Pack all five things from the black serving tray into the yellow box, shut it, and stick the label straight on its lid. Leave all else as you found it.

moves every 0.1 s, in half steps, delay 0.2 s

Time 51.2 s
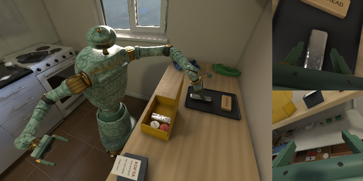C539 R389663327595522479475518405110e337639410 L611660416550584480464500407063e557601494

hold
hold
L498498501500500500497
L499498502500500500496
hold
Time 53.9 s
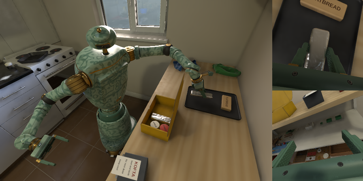C539 R389663327595522479475518405110e337639410 L611654416550584480464500407044e557599493

hold
hold
L467488513503500505500
L433478528503500509500
L414472537505502512500
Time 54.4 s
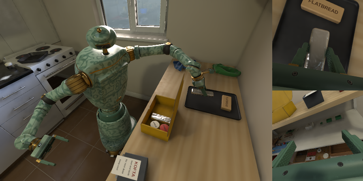C539 R389663327595522479475518405110e337639410 L611651416550585481464500407044e557597494

L404470540506502514500
L398470541506504514500e490466547
L396470542506504514500
L396468540508502517500
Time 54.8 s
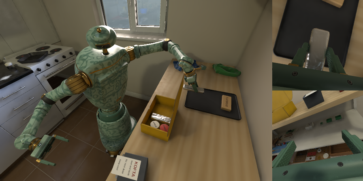C539 R389663327595522479475518405110e337639410 L594646423543589483463500407044e556592503

L395468531506502514500
L395474508505502510500
L397478482503502505500
L411486448500504500500
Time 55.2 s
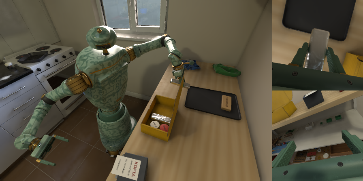C539 R389663327595522479475518405110e337640410 L572639431534593486461500408044e553587511

L427494422498504493500
L443502406495502488500
L452504400491502487500
L457504398491502487500
